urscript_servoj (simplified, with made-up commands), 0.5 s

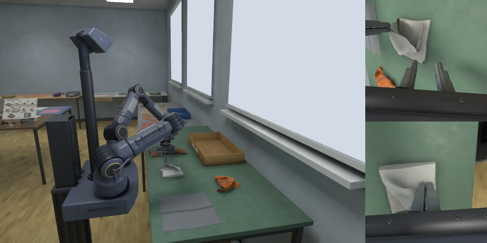R joints -27 78 44 79 -64 77 1, 352 178 83, 0 -13 -99, -100 0 0, 2. L joints 48 35 10 93 11 65 -44, 397 355 108, 0 -65 -76, 0 76 -65, 30. Torso joints 596. Base. Camera 198 -1098 688, 19 95 -25, 98 -20 0
right: servoj([-0.4651, 1.3599, 0.7745, 1.3871, -1.1083, 1.3460, 0.0226])
right: rq_move(249)
left: servoj([0.8322, 0.6143, 0.1830, 1.6254, 0.1862, 1.1391, -0.7720])
left: rq_move(185)
set_torso([0.596])
set_base([0.000, 0.000, 0.0000])

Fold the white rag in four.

right: servoj([-0.5977, 1.4576, 0.7239, 1.2005, -1.1056, 1.4399, 0.0044])
right: rq_move(252)
left: servoj([0.8432, 0.6040, 0.1758, 1.5087, 0.1788, 1.2689, -0.7639])
set_base([0.000, 0.000, -0.0001])
